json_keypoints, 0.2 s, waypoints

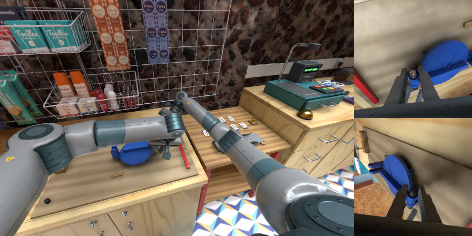R 671 -201 62, -20 73 -66, -17 -68 -71, 27. L 596 -177 62, 48 12 -87, 23 94 26, 27. Base. Camera 135 -44 584, 72 -38 -57, -47 -88 0
{"right": {"points": [694.0, -289.0, 140.4, 674.6, -185.4, 78.3, 666.5, -217.5, 45.0]}, "left": {"points": [538.9, -191.9, 166.4, 601.5, -155.3, 68.0, 590.8, -199.0, 56.0]}, "base": [0.0, 0.0, 0.000]}

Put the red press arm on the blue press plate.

{"right": {"points": [702.7, -306.7, 155.2, 679.8, -203.5, 93.8, 673.9, -235.6, 60.1]}, "left": {"points": [526.2, -189.1, 186.7, 587.1, -154.9, 86.4, 577.5, -199.2, 76.2]}, "base": [0.1, -0.2, 0.000]}
